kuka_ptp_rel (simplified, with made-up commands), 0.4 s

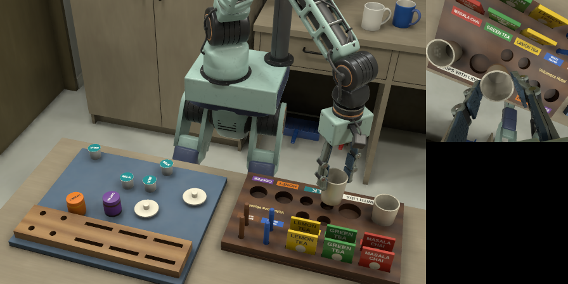R joints -32 30 18 97 -11 55 14, 387 362 132, -1 0 -100, 64 -77 0, 56. Torso joints 338. Base. Camera 1372 365 965, -76 -23 -61, -29 96 0

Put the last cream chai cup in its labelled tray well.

PTP_REL {A1 -4.45, A2 5.59, A3 -0.43, A4 -5.75, A5 -1.42, A6 0.31, A7 3.97}
GRIP(51.2)
